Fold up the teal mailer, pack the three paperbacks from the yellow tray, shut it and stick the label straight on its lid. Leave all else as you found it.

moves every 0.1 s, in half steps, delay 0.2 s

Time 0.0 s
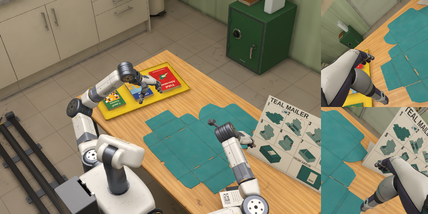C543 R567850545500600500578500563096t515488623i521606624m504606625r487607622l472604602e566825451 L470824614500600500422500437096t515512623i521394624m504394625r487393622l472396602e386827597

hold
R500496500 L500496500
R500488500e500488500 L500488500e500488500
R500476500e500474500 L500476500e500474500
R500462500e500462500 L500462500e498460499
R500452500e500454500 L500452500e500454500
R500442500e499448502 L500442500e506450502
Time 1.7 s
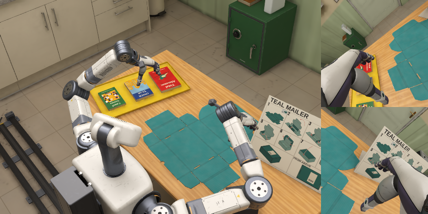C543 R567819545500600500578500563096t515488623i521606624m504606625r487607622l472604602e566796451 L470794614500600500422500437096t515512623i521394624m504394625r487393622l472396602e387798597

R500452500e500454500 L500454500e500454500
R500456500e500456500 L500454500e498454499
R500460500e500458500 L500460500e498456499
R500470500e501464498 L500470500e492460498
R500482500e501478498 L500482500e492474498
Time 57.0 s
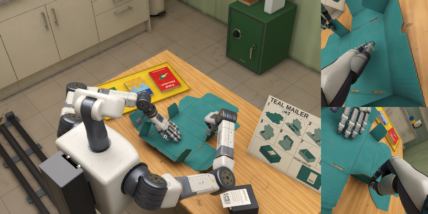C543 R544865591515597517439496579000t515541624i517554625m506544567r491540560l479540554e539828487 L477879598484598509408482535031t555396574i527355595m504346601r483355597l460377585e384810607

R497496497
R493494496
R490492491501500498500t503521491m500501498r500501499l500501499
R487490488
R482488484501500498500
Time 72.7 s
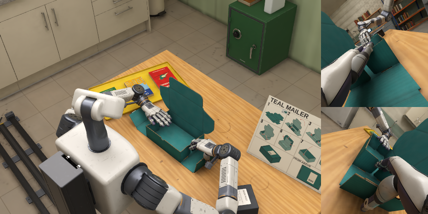C543 R524871556477594526438466570096t515487623i521603625m504606625r487607622l473601604e539843449 L474879612528584453445554563030t551395575i527355595m504346602r483355597l460378586e394823603

R486460519i500503499 Lt500502503
R483458522 Ll500501501
R481454527t500501500i500499500 Ll500503503
R475454532i500499500 Lt499501503
R469456538t500504501 Ll499501501
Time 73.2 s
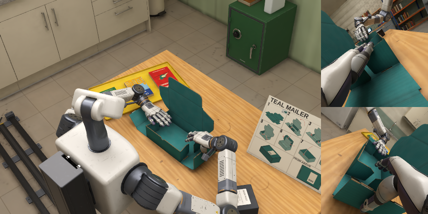C543 R520860560477594526438466570096t516485622i521606624m504606625r487607622l473601604e541840455 L474879612528584453444554563030t552395574i527355595m504346602r483355597l461377586e394823603

R463462545t500505502 Ll499500500
R461468549t500506502 Lt498501502
R459474550 Lt499502502
R459482550t500506501
R459492550t500505501
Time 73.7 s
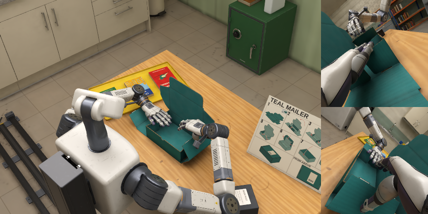C543 R512850569477594526438466570096t515486622i521606624m504606625r487607622l473601604e541838464 L474879612528584453444554563030t552395574i527355595m504346602r483355597l460377585e395823603

R478488529 Lt501502503
R514468488
R547458450 Lt502502503
R565470426500500500500 Lt500502503
R568490417498500499500t500502500 Ll499502502
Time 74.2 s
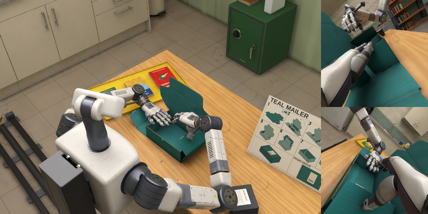C543 R508844573478594526438466570096t515490623i521606624m504606625r487607622l473601604e540837472 L474879612528584453444554563030t552395574i527355595m504346602r483355597l460377585e394823603

R569502415t499499500e526486412
R569506415496500499500t500497499
R569508415 Lt502502503
R568506419t500498500 Lt501502504
R561506427498500499500 Lt501502504
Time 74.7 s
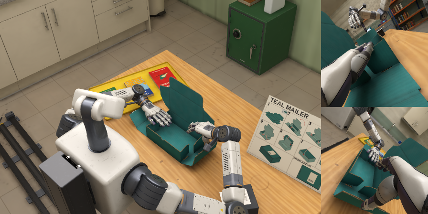C543 R525842552479594525438467571096t515490623i521606624m504606625r487607622l472601604e547833452 L474879612528584453444554563030t551395574i527355595m504346602r483355597l460378585e394824603

R554506437496500499500 Lt499502504
R543506451 Ll500501501
R530504465 Lt497501503
R515502486 Lt497501503
Ll500501502
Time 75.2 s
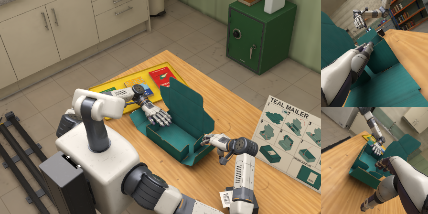C543 R538843535479595524438468571096t515488623i521606624m504606625r487607622l472601604e548830435 L474879612528584453444554563030t552395574i527355595m504346602r483355597l460378585e394824603

R501502504
Ll500501502
hold
hold
Ll500504504
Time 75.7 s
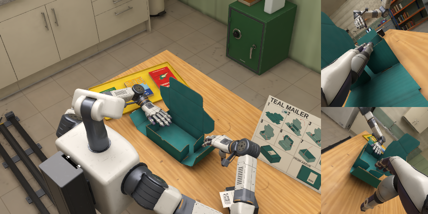C543 R539843534479595524438469571096t515488623i521606624m504606625r487607622l472601604e548829433 L474879612528584453445554563030t551395575i527355595m504346602r483355597l460376584e394823603

hold
R498500514503500503500
R492500525510500507500 Lt498501503l500500499
R486498538517500514500 Ll500499499
R484500545519500519500
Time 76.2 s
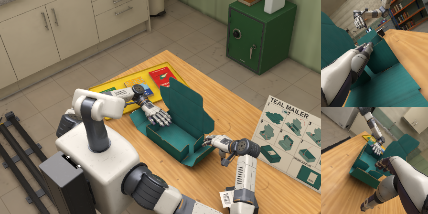C543 R538842536477594527438465570096t515488623i521606624m504606625r487607622l472601604e547830434 L474879612528584453444554563029t551395574i527355595m504346602r483355597l460379587e394823603

R482518549519500519500 Ll500501501
R482542543518500516500 Ll500501501
R488572530512500510500
R495596515 Lt498502503
R500610506 Ll500501502
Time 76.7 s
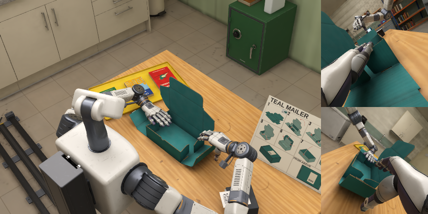C543 R533849546465585540444447564096t515488623i521606624m504606625r487607622l472601604e541840439 L474879612528584453444554563029t551395574i527355595m504346602r483355597l460377585e394824603

R498608506e474526502
R488576517492500493500 Lt498501504l500501502
R478538531484500484500 Lt499501503l499501501
R471516539479500481500 Lt498501503l499500500
R468512540477500480500 Lt498501503l499502503
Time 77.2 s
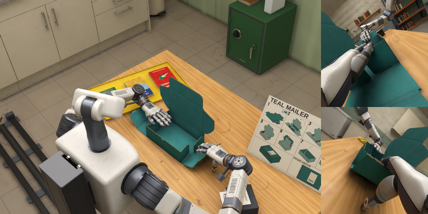C543 R531870549469588536442452566096t515488623i521606624m504606625r487607622l472602604e537845442 L474878612528584453445554563030t551395575i527355595m504346602r483355597l460376584e394823603

R472508535483500486500 Lt500502502
R478502531
R485490520 Lt498501503l500501501
R492476512
R492466512
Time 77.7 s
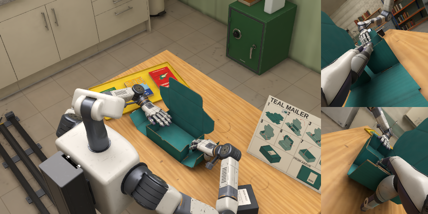C543 R525871555477594526438466570096t515488623i521606624m504606625r487607622l472602604e538843449 L474879612528584453445554563030t550395574i527355595m504346602r483355597l460377585e394823603

R491462516 Lt498501503l499502501
R484460522 Lt500502503
R481456526 Ll500502502
R478454531 Lt501502503l500501501
R473456533 Lt499502503
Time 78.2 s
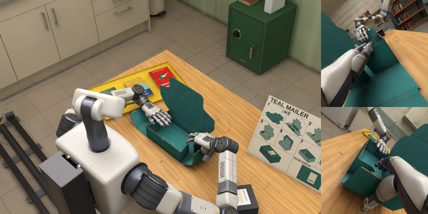C543 R521861559477594526438466570096t515488623i521606624m504606625r487607622l472602604e540841454 L474879612528584453444554563029t551395574i527355595m504346602r483355597l460378585e395823603

R466460540 Lt499502503
R463464545 Lt500502503
R460470548 Lt498501503l500500501
R459476550
R459488550
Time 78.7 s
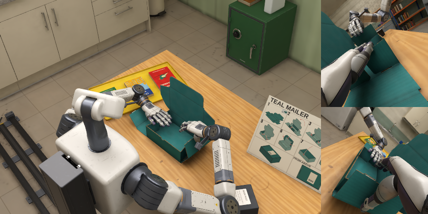C543 R512850569477594526438466570096t515487623i521606624m504606625r487607622l472602604e540839465 L474879612528584453444554563029t552395574i527355595m504346602r483355597l460377585e395823603

R465492545 Lt497501504l500502503
R495480509 Ll500503503
R531458468t500503501 Lt499502503
R559462435500502500500 Lt500502503l500502502
R567480421 Lt501503503l500501501
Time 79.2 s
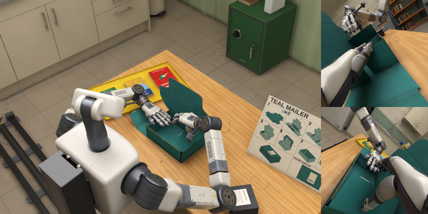C543 R507846574477594526438466570096t515487623i521606624m504606625r487607622l472602604e539838472 L474879612528584453445554563029t551394574i527355595m504346602r483355597l460378586e394823603

R568498417498500499500t500501500 Lt500502504
R568504417t500499500 Lt499502504
R568508417496498499500 Lt498502504
R568506417 Lt500503503
R565506422496500499500e512476422
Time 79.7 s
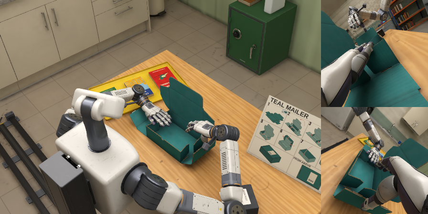C543 R523842554478594526438466571096t515489623i521606624m504606625r487607622l472602604e545835454 L474879612528584453444554563029t551395574i527355595m504346602r483355597l461378586e395823603

R558506430
R547504444 Lt502502504l499501501
R536504459498500499500 Lt503503504
R522504478 Lt500502504
Lt497501503
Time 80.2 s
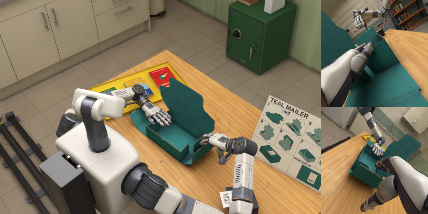C543 R537843536479595524438468571096t515488623i521606624m504606625r487607622l472602604e547830436 L474879612528584453444554563030t552395574i527355595m504346602r483355597l460378586e395823603

R504502501 Lt499502503
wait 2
Lt499502503
Lt500502503
hold
Lt502502503
Lt501502504
R501504503t500511501i500492501m500493500r500494500l500494503 Lt502502503
R504516499t500517501i500483501m500487500r500488500l500489505 Lt499502503
R510532495t500515501m500487500r500489500l500489505
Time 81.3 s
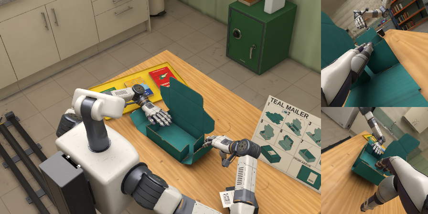C543 R539843533479595524438468571096t515488623i521605624m504606625r487607622l472601604e547829433 L474879612528584453444554563030t551395574i527355595m504346602r483355597l460378586e395823603

R510552495t500513500i500487500m500487500r500489500l500489502
R507568498501500503500t500506500m500488500r500489500l500495501
R503580503503500503500t500506500i500494500m500494500r500489500l500496500 Lt502502503
R500586506505500504500t500504500m500495500r500495500
R488576517505500504500t500504500m499500500r500496500 Ll500501502
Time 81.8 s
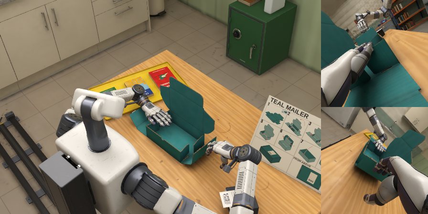C543 R541854532478594525438467571062t515508624i521585625m504586625r487588622l473585609e544834430 L474879612528584453444554563030t550395574i527355595m504346602r483355597l460378586e395823603

R473558531506500506500t500511499i500494500m500497500 Lt500502503
R460526548508500507500t500502500i500498500m500499500 Ll500500501
R450496560510500509500t500498500i500501500m500498500 Lt499501503
R448472563515500513500 Ll499500500
R449466561517498520500 Ll500502502
